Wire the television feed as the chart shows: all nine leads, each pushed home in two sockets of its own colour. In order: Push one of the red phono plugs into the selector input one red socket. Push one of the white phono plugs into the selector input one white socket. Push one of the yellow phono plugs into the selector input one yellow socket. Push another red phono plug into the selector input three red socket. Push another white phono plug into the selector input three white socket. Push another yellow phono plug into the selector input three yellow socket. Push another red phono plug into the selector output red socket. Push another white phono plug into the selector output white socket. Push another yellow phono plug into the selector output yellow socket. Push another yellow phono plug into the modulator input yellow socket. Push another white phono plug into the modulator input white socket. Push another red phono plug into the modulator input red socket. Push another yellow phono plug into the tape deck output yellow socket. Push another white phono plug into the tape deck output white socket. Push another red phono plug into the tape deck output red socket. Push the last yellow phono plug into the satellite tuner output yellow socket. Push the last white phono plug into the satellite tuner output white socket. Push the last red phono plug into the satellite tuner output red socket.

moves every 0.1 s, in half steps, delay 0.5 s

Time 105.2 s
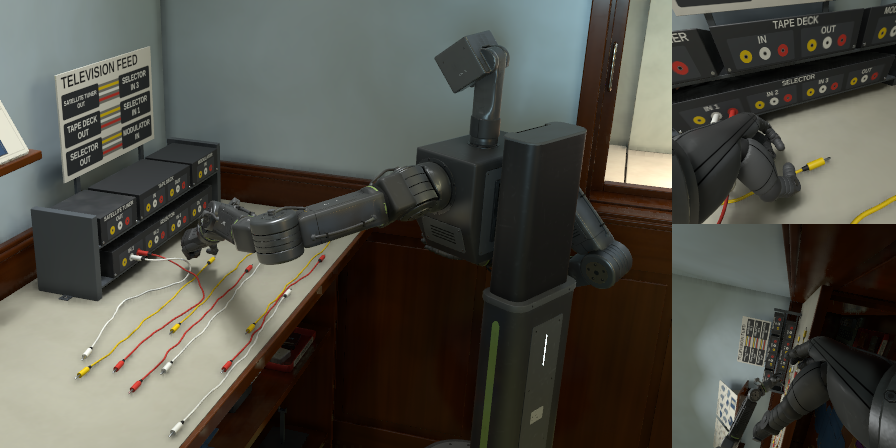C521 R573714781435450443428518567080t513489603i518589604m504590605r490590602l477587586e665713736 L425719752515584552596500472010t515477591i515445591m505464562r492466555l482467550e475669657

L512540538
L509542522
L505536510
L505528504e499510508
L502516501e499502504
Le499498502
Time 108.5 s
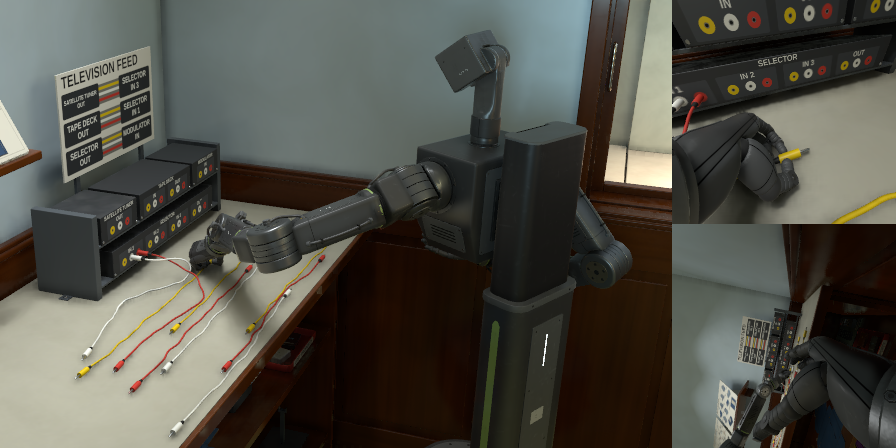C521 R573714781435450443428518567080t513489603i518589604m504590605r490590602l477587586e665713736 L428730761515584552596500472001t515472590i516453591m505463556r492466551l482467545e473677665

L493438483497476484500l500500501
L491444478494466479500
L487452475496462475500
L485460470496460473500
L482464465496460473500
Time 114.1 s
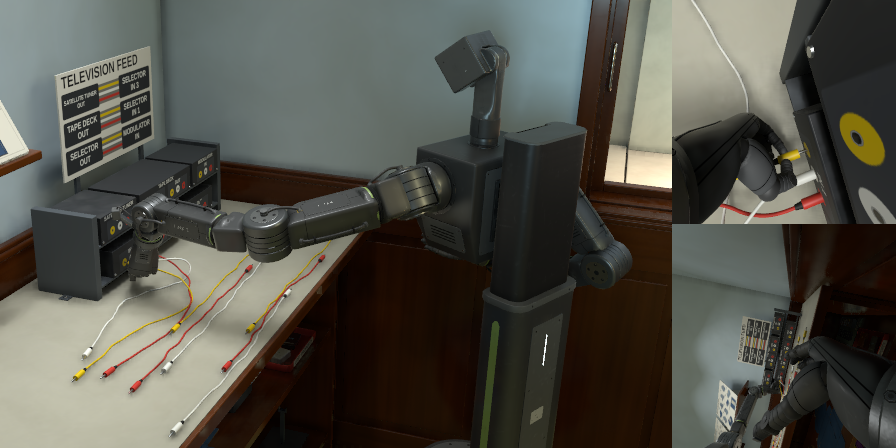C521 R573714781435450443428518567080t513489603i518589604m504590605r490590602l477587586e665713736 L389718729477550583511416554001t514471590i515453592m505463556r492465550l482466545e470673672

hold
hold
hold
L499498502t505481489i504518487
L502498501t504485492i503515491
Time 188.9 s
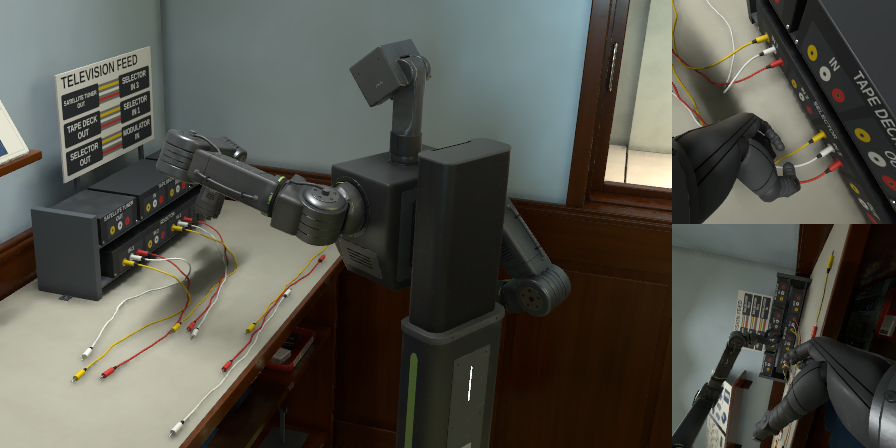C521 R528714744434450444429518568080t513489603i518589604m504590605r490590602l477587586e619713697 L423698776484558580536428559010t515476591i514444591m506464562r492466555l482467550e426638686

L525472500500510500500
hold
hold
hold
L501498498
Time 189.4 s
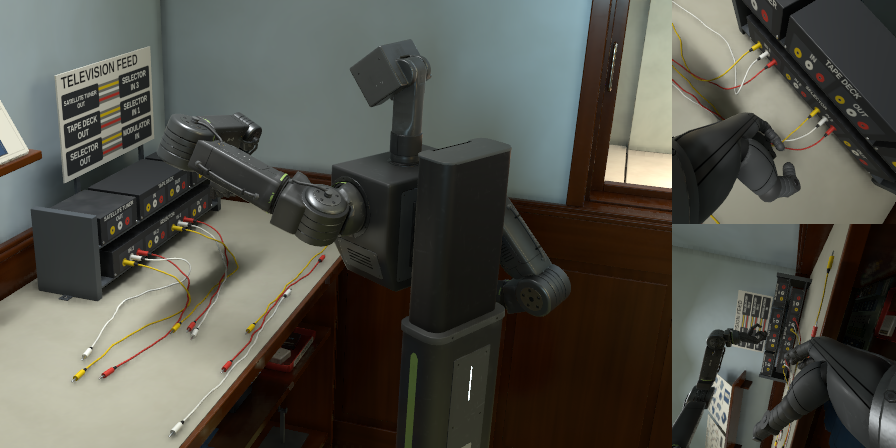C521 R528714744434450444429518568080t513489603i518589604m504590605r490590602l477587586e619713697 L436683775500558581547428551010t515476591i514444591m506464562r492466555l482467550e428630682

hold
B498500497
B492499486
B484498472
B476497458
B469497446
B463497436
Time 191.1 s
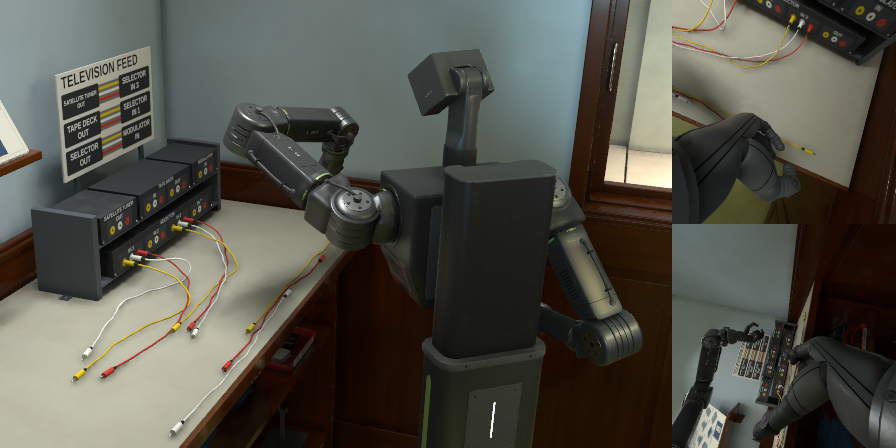C521 R576714719417450475462518591080t513489603i518589604m504590605r490590602l477587586e641713644 L506680784535558573564428526010t515476591i514444591m506464562r492466555l482467550e458629701

hold
hold
hold
hold
hold
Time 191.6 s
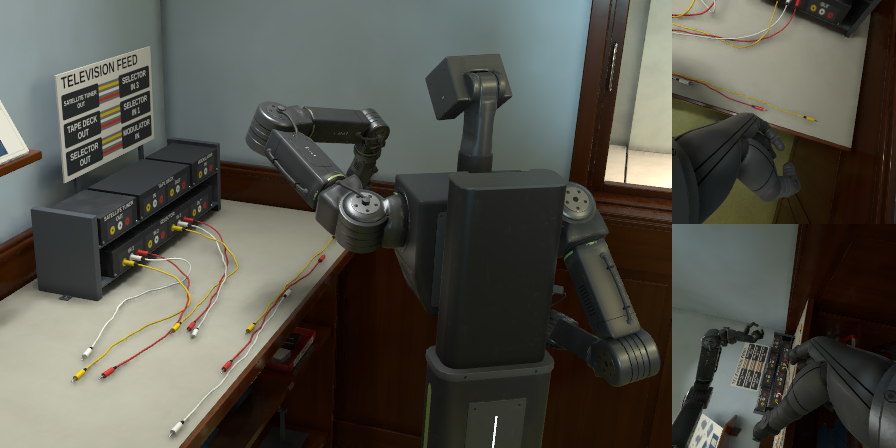C521 R586714710415450484472518594080t513489603i518589604m504590605r490590602l477587586e643713625 L524680781542558569567428519010t515476591i514444591m506464562r492466555l482467550e469629705

hold
hold
R501508498e500510500 L501508498e500510500
R501524498e500526500 L501524498e500526500
R501544498e499544502 L501544498e500544500
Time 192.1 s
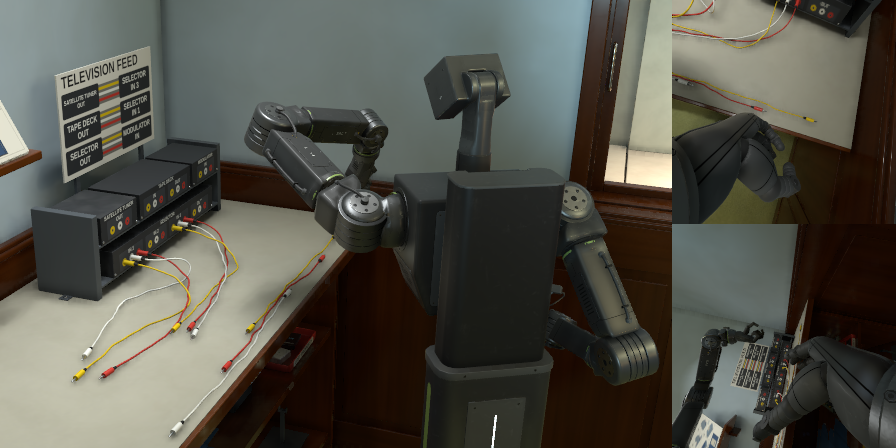C521 R586714710415450484471518594080t513489603i518589604m504590605r490590602l477587586e643713625 L523681782543558569567428519010t515476591i514444591m506464562r492466555l482467550e469629705

R501560498e497554501 L501558498e499556502
R501564498e497558501 L501564498e499560502
R501562498e497558501 L501562498e499558502
R501556498e500556500 L501554498e500556500
R501542498e504552499 L501540498e501550498
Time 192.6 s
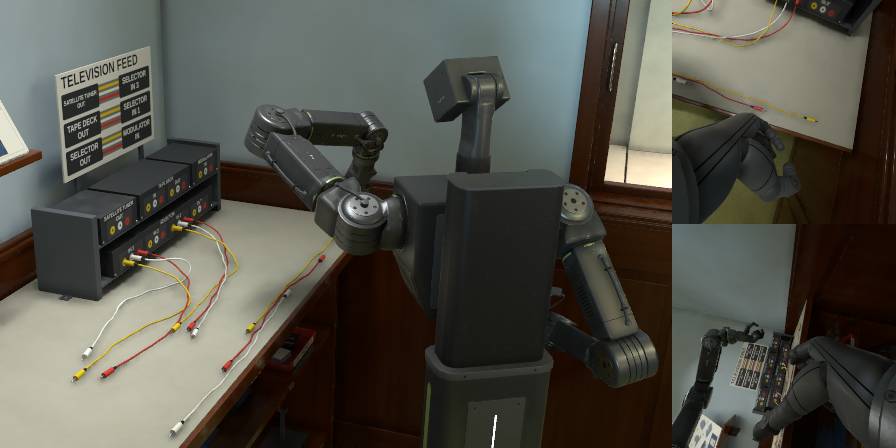C521 R586716710415450484471518594080t513489603i518589604m504590605r490590602l477587586e643714625 L523683782543558569567428519010t515476591i514444591m506464562r492466555l482467550e469630705

R501524498 L501522498
hold
hold
hold
L484506486496508511500
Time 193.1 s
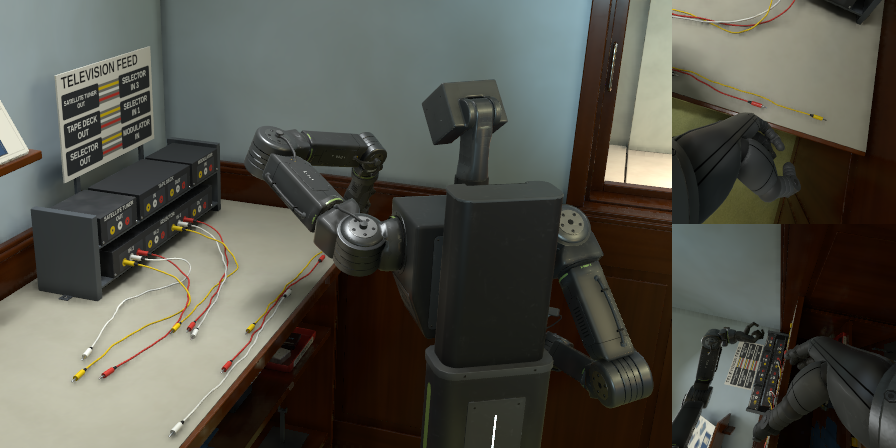C521 R586729710415450484471518594080t513489603i518589604m504590605r490590602l477587586e642725625 L523696782543558569567428520010t515476591i514444591m506464562r492466555l482467550e469642706

L467510474494518523500e491484482
L451514462493526533500e489470471
L446516459494528538500
L446518459493530540500
L446520459495530540500
L448522459497530541500
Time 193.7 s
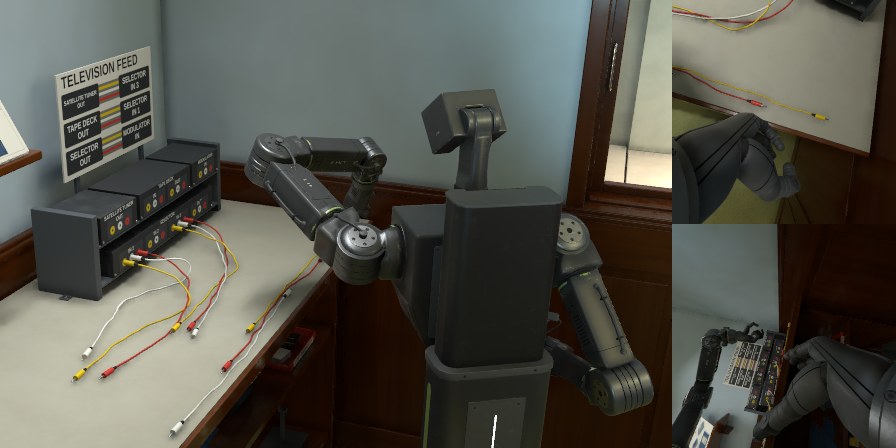C521 R586731710415450484471518594080t513489603i518589604m504590605r490590602l477587586e643730625 L523698782542559569568429519010t515476591i514444591m506464562r492466555l482467550e469645705

L448524459497528541500
L450526460499530542500
L452528461501530540500
L454532461503530541500e481500475
L456536462506530540500e482504477
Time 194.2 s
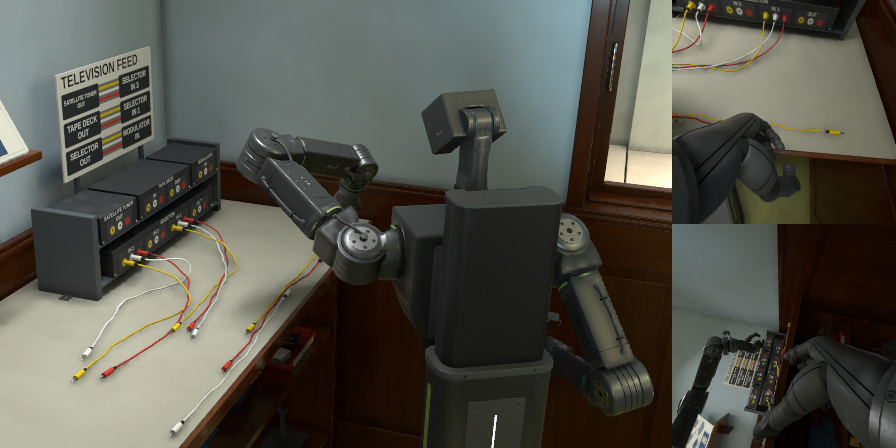C521 R586731710415450484471518594080t513489603i518589604m504590605r490590602l477587586e643730625 L512702774538572558586449506010t515476591i514444591m506464562r492466555l482467550e465641699

L459544465507528541500
L464550469509526537500
L474550476506520525500
L484544484504512514500
L494530492
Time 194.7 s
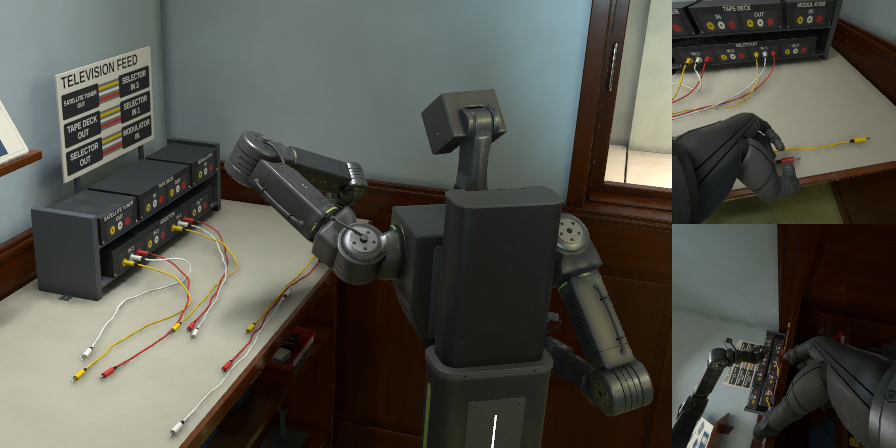C521 R586731710415450484471518594080t513489603i518589604m504590605r490590602l477587586e643730625 L501708766527581551596476486010t515476591i514444591m506464562r492466555l482467550e460641693

hold
hold
L501500498
hold
hold
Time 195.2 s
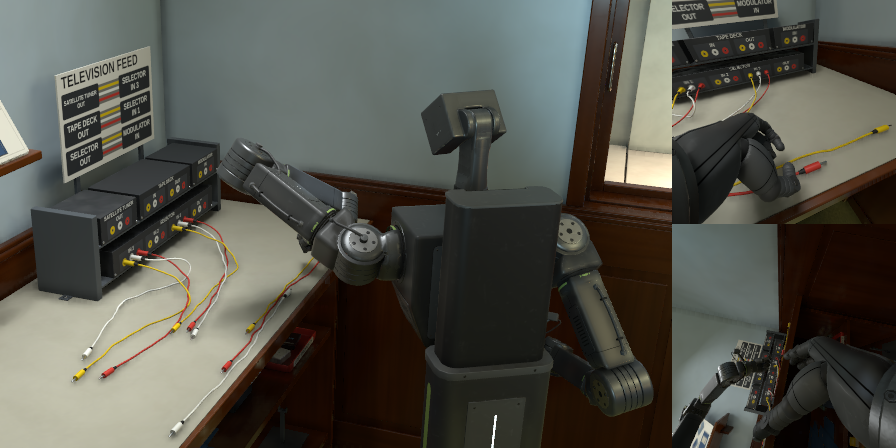C521 R586731710415450484471518594080t513489603i518589604m504590605r490590602l477587586e643730625 L494717760518584552595499469010t515476591i514444591m506464562r492466555l482467550e457645691

L506506515
L511516529
R500500500 L515526543
L517536544501500503500
L512540534
L508540520e520520534
L504534508
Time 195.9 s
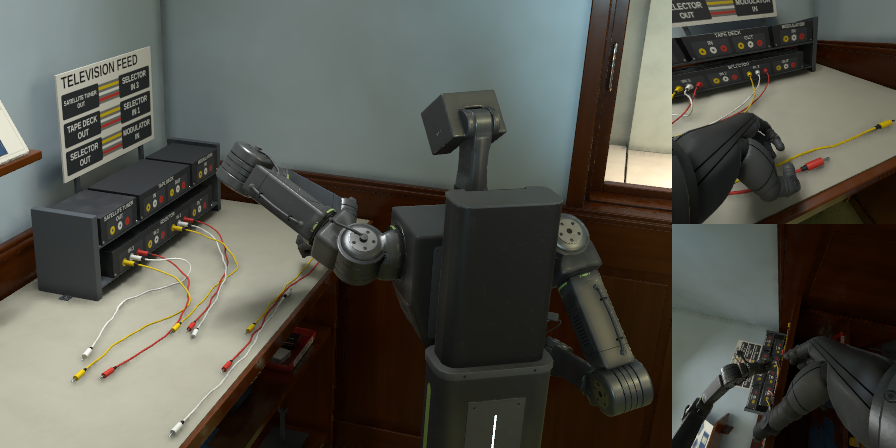C521 R586731710415450484471518594080t513489603i518589604m504590605r490590602l477587586e643730625 L493720761517584552595500469010t515476591i514444591m506464562r492466555l482467550e457646692

L502528501
hold
L501508498
hold
Lt500496500i501505501
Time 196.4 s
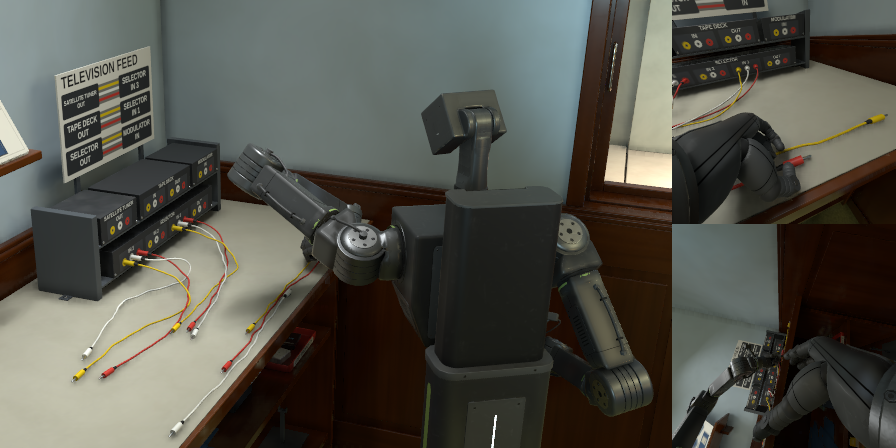C521 R586731711415450484471518594080t513489603i518589604m504590605r490590602l477587586e643730625 L496727768516584552595501469010t515476591i514444591m506464562r492466555l482467550e462650701

hold
Lt500496500
Li500506500
Li500506500
Lt500499500i501506499
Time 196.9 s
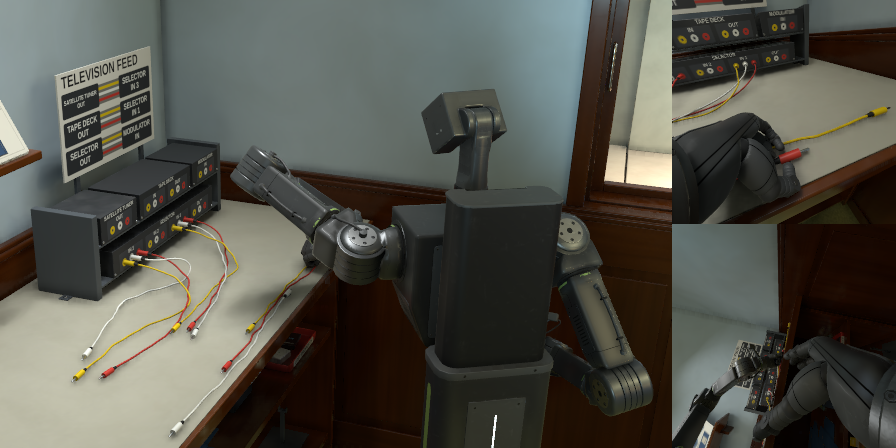C521 R586731710415450484471518594080t513489603i518589604m504590605r490590602l477587586e643730625 L496730769516584552595501469010t515476591i514444591m506464562r491466555l482467550e463652703

Lt500501499i501503498
Lt500497498i501505497m500500499r500500499l500500499
Lt501496498i501506497m500500497r500500497l501500498
hold
Lm500500497l501500498
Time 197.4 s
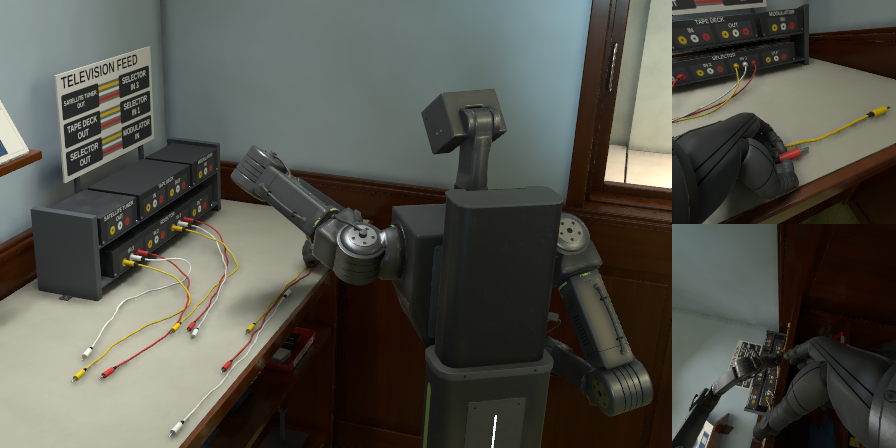C521 R586731710415450484471518594080t513489603i518589604m504590605r490590602l477587586e643730625 L496730769516584552595501469002t515472591i515451593m506464562r491466555l482467550e463652703

Lt500495498m500500497r500500498l500500498
Lr500500498
Lm500500497r500500498l500500498
hold
Lm500500498r500500498l501499498
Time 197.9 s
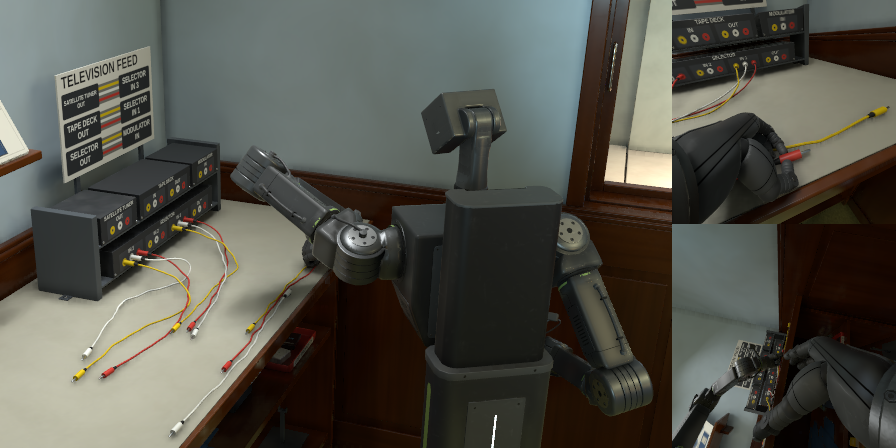C521 R586731710415450484471518594080t513489603i518589604m504590605r490590602l477587586e643730625 L496730769516584552595501469002t515473590i516454592m506464560r491466554l482467549e463652703

hold
L503494499
L503486499m500499499r500499498l500499499
L501480498
L501474498t501496499r500499498
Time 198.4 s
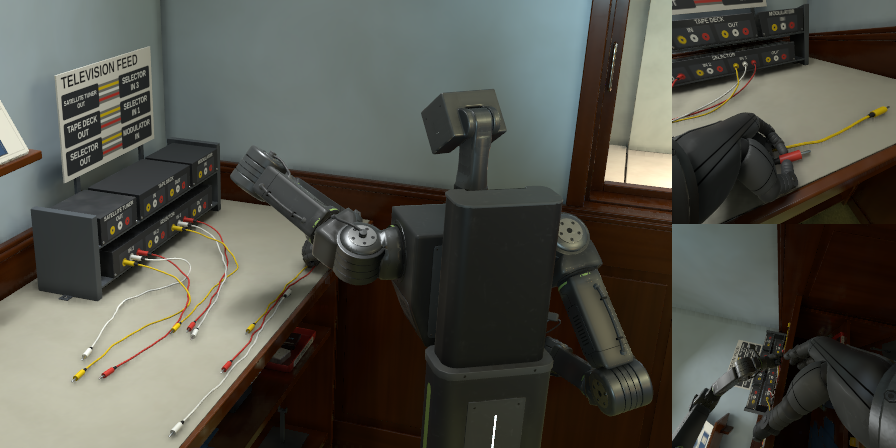C521 R586731710415450484471518594080t513489603i518589604m504590605r490590602l477587586e643730625 L496730769516584552595501469001t514473590i516454592m506464556r491466552l482467546e463652703

L501464498t501497499i500503499m500500501r500499499
L501454498r500500501l500501501
L501438498m500500502
L501424498
L501410498e499452466
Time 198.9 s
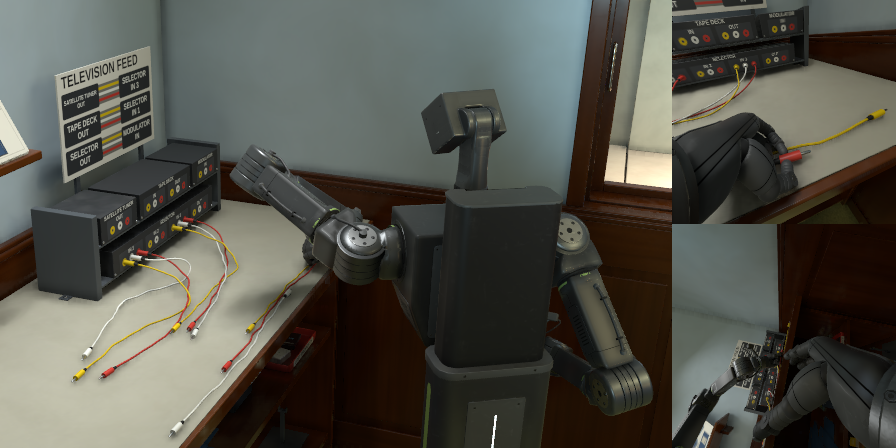C521 R586731711415450484471518594080t513489603i518589604m504590605r490590602l477587586e643730625 L496728769516584552595501469002t514472590i516454592m506463554r491465549l482465544e462651702

L503404499
L503408499
L503416499
L500428500
L501440498
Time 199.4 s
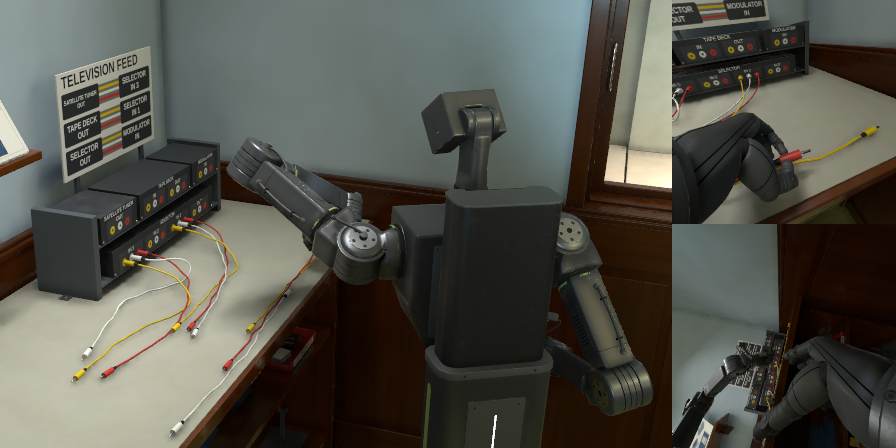C521 R586731711415450484471518594080t513489603i518589604m504590605r490590602l477587586e643730625 L496717769516584552595501469002t515473591i515454592m506463556r491465550l482466545e461646698

L501462498
L501478498
hold
hold
hold
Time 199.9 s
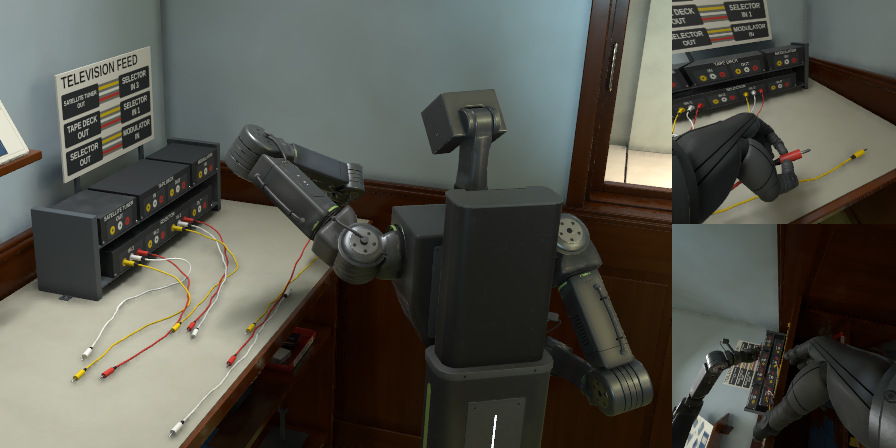C521 R586731711415450484471518594080t513489603i518589604m504590605r490590602l477587586e643730625 L496700769517584552595501469002t515473591i515454592m506463556r491465550l482466545e461637691

hold
hold
hold
B507500505
B519501514
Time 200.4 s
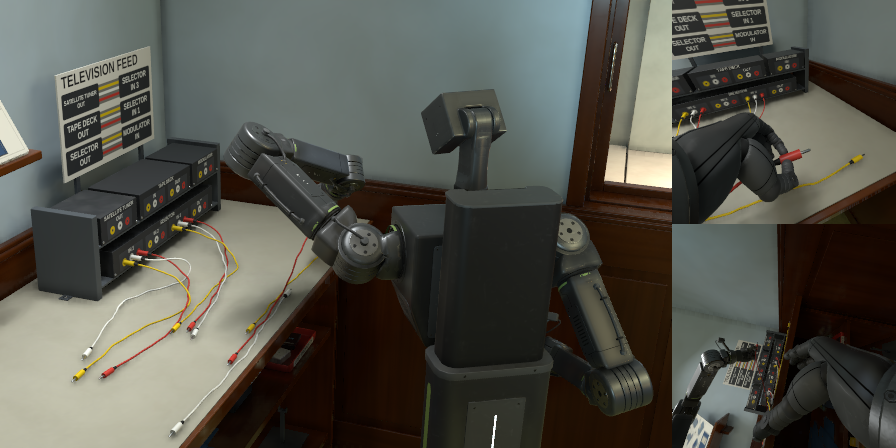C521 R586731711415450484471518594080t513489603i518589604m504590605r490590602l477587586e643730625 L496696769517584552595501469002t515473591i515454592m506463556r491465550l482466545e461636689

B533503524
B545504532
Lt500497499i501504497m500500501l501500501 B553505538
B557505541
B558506542
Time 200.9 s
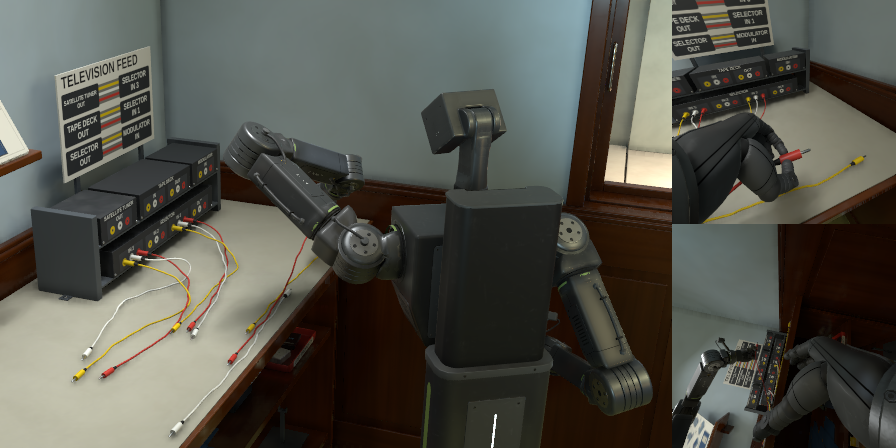C521 R585731712415450483470517594080t513489603i518589604m504590605r490590602l477587586e643730627 L495695769516584553595501470002t515473591i515454592m506463556r491465550l482466545e460636690

B556506541
B550505536
L501498496 B541503529
B529502521
B515501511
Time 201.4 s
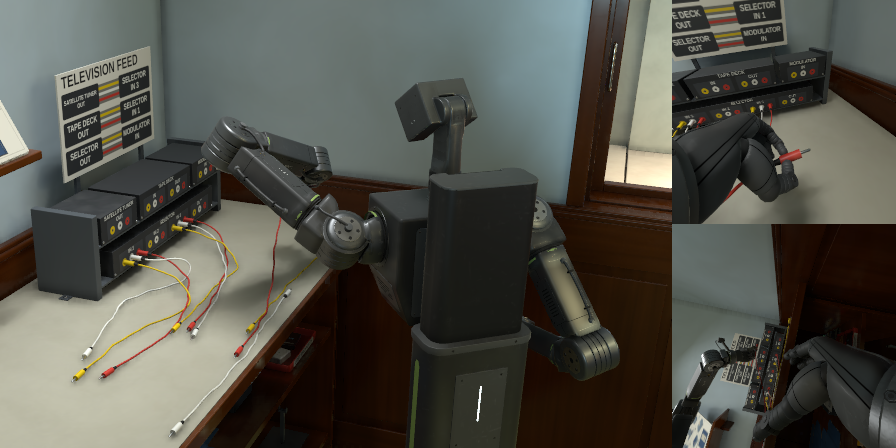C521 R567731739418450472458518589080t513489603i518589604m504590605r490590602l477587586e636730658 L470696784509584554598501482002t514473591i516454591m506463557r491465550l482466546e448636699

hold
hold
hold
hold
hold
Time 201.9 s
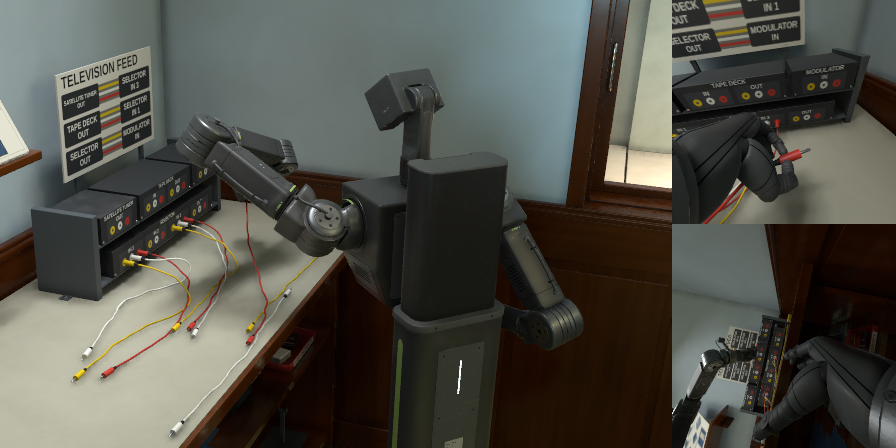C521 R549731759422450463449518584080t513489603i518589604m504590605r490590602l477587586e626730689 L448697793503584554600500493002t514473591i516454591m506463557r491465550l482466546e434635706

hold
hold
L497490514
L492484531501496498500
L489488545499486491500
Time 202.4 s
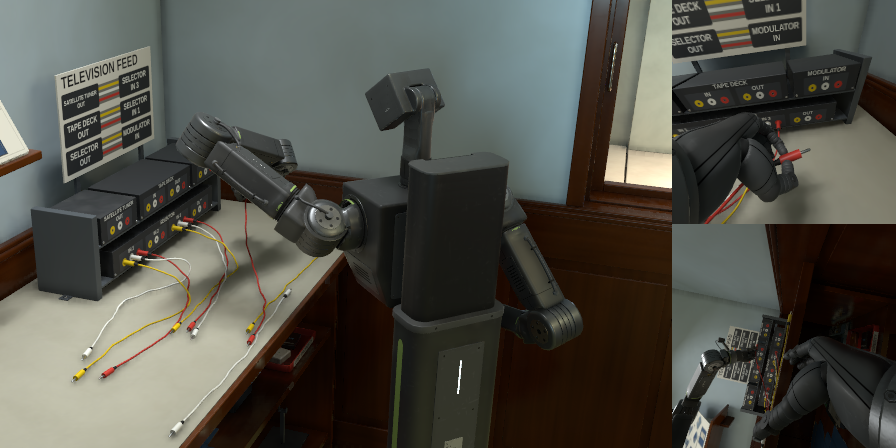C521 R549731759422450463449518584080t513489603i518589604m504590605r490590602l477587586e626730690 L448696793503584554600501494002t514473591i516454591m506463557r491465550l482466546e434636707

L488498547499474485500
L491508546499466478500i501503499e534492556
L490512541499460477500e536490555
L491512539502458475500t500496498i500504499e533496553
L492512537504458476500t500495498i500504498m500500499l500500499
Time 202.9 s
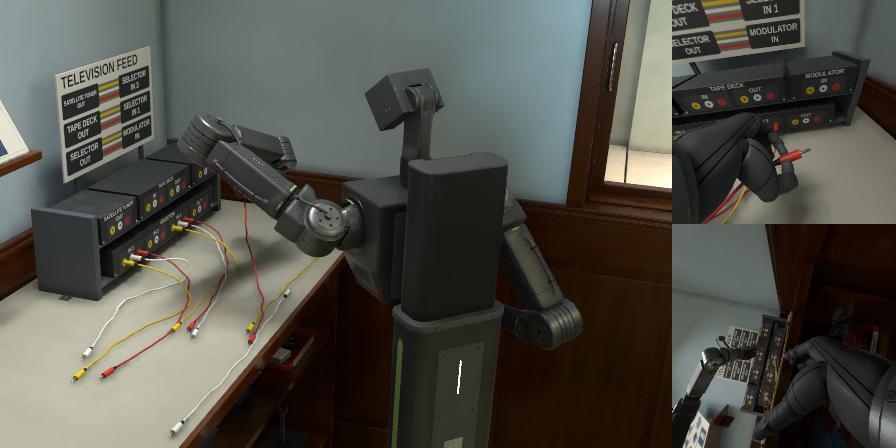C521 R549731759422450463449518584080t513489603i518589604m504590605r490590602l477587586e626730690 L447695796503584554600500495002t514473591i516454591m506463557r491465550l482466546e434635708

L492514537504458476500i500505498m500500498r500500499
L490516537506458477500i501505497r500500498e524514546
L490516537508458475500m500500498r500499498l500499499e528510543
L490516537510460476500t501495498l500499499e526512541
L490516535510460476500
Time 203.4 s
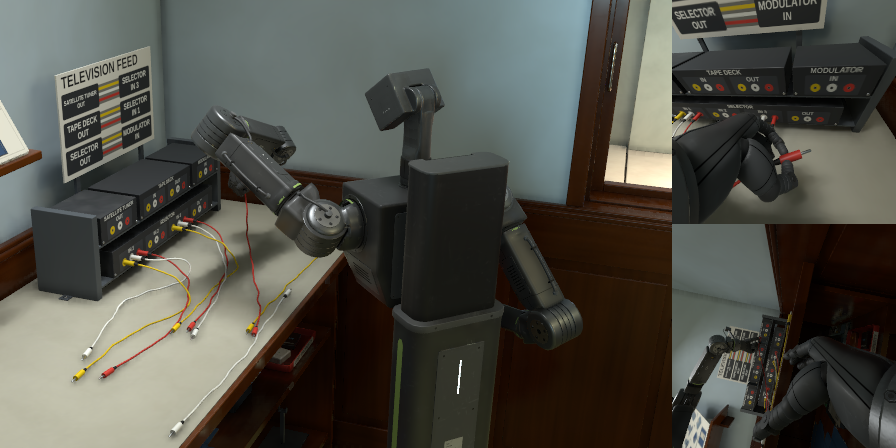C521 R549731759422450463449518584080t513489603i518589604m504590605r490590602l477587586e626730690 L445697805502584554597485520002t514473591i516454592m506463557r491465551l482466546e440635718

L487516533510460478500
L485516533511458479500
L485518533513458479500
L483520530515458480500
L482520530517458480500
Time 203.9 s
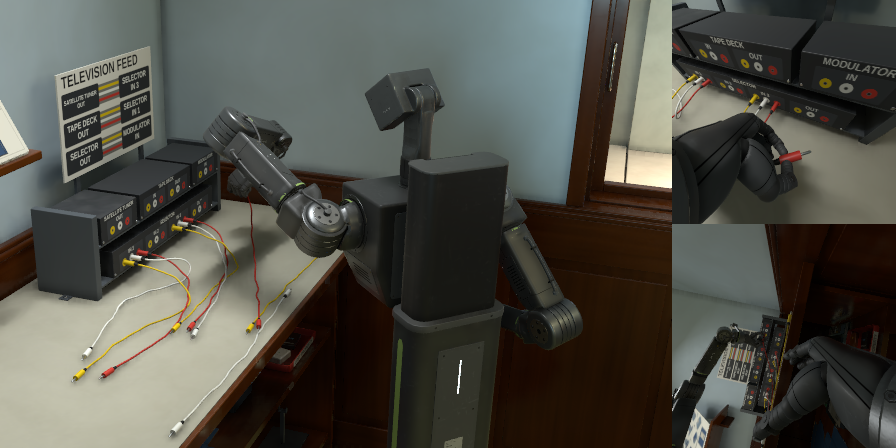C521 R549731759422450463449518584080t513489603i518589604m504590605r490590602l477587586e626730690 L443700813500581558583467546002t514473591i516454592m506463555r491464549l482465544e445637728

L478520526519458481500
L475520523518460483500
L473522518520460484500
L470522515520460486500
L468524513522458486500
